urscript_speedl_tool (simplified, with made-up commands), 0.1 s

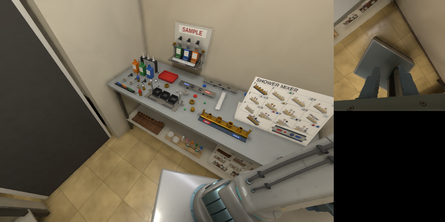R 520 590 48, -1 100 0, 45 0 -89, 31. Base. Head 11 50. Camera 735, 0 77 64, 100 0 0

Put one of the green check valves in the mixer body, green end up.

speedl(in_tool([0.000, 0.000, 0.000, 0.00, 0.00, 0.00]), a=5)
rq_move(183)
set_base([-0.036, -0.001, 0.60])
set_head([0.00, 0.00])
